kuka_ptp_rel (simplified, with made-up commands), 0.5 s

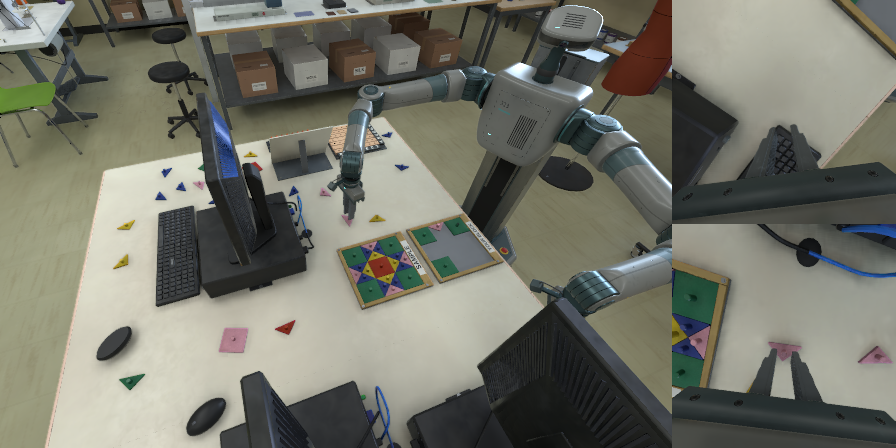R joints 86 32 -95 73 -91 82 -128, 726 -241 39, 0 0 -100, -19 -98 0, 26. L joints 87 56 -89 79 89 -88 -43, 661 478 90, 0 0 -100, -91 -41 0, 26. Torso joints 589. Base. Camera 1306 369 959, -42 -50 -76, -77 64 0

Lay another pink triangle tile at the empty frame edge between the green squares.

R: PTP_REL {A1 -0.81, A2 -0.15, A3 -0.15, A4 -0.32, A5 -0.46, A6 -0.76, A7 -0.08}
L: PTP_REL {A1 0.00, A2 0.04, A3 0.00, A4 0.06, A5 0.00, A6 0.01, A7 0.02}
